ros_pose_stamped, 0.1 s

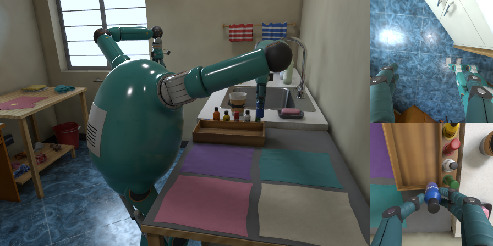R 457 -224 152, 0 0 -100, 73 69 0, 24, tips 0 -20 145, 12 21 146, -12 22 146. L 319 454 206, 0 0 -100, 0 -100 0, 126, tips 0 75 145, 12 -74 147, -12 -74 147. Base. Camera -469 -1082 524, 49 80 -35, 84 -54 -4
right_pose: {position: {x: 0.4571, y: -0.2240, z: 0.1524}, orientation: {x: -0.395, y: -0.919, z: 0.000, w: 0.001}}
right_gripper: {position: 0.0241}
right_thumb: {thumb_x: 0.0000, thumb_y: -0.0198, thumb_z: 0.1452}
right_index: {index_x: 0.0115, index_y: 0.0213, index_z: 0.1465}
right_middle: {middle_x: -0.0115, middle_y: 0.0215, middle_z: 0.1463}
left_pose: {position: {x: 0.3188, y: 0.4545, z: 0.2059}, orientation: {x: 1.000, y: 0.000, z: 0.000, w: 0.000}}
left_gripper: {position: 0.1261}
left_thumb: {thumb_x: 0.0000, thumb_y: 0.0751, thumb_z: 0.1454}
left_index: {index_x: 0.0115, index_y: -0.0741, index_z: 0.1465}
left_middle: {middle_x: -0.0115, middle_y: -0.0741, middle_z: 0.1465}
base: {forward: 0.0000, left: 0.0000, turn_left: 0.000}

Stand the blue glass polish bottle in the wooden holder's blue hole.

right_pose: {position: {x: 0.4312, y: -0.1991, z: 0.1539}, orientation: {x: -0.395, y: -0.919, z: -0.001, w: 0.003}}
right_gripper: {position: 0.0093}
right_thumb: {thumb_x: 0.0000, thumb_y: -0.0094, thumb_z: 0.1417}
right_index: {index_x: 0.0115, index_y: 0.0132, index_z: 0.1440}
right_middle: {middle_x: -0.0115, middle_y: 0.0135, middle_z: 0.1442}
left_pose: {position: {x: 0.3187, y: 0.4544, z: 0.2056}, orientation: {x: 1.000, y: 0.000, z: 0.000, w: 0.000}}
base: {forward: -0.0001, left: 0.0000, turn_left: 0.000}
